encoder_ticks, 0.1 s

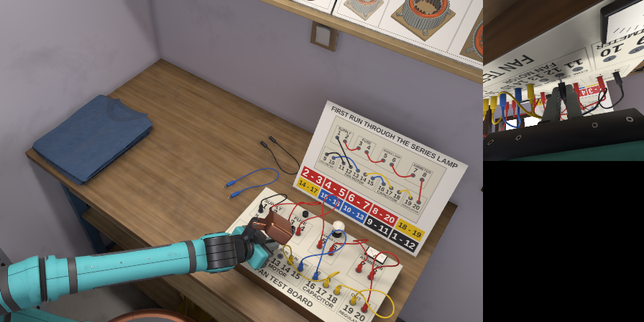R joints 66 -31 137 32 28 -41, 293 -379 87, 53 -58 -62, 73 68 0, 11. Camera -350 -359 1153, 66 6 -75, 9 -100 -1
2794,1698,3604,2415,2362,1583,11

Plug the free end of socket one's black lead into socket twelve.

2800,1692,3610,2413,2370,1583,8
